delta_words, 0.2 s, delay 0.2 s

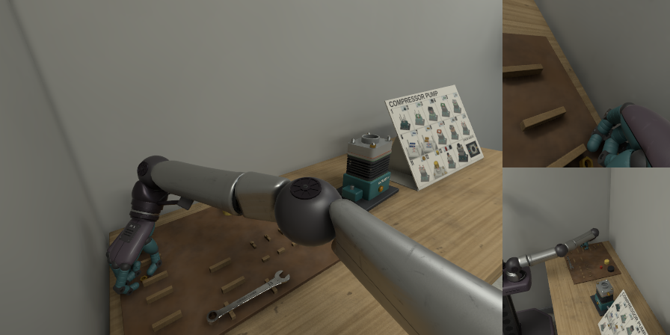R -267 412 382, 0 100 0, -46 -1 -89, 12, tips 18 28 106, 17 66 107, 6 44 74, -10 40 66, -21 39 60. Base. Camera 417, -3 40 92, 100 9 0

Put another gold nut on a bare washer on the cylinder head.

R right 0 close 8t500505500i501493500m500500500r500500500l500500500 B500500500
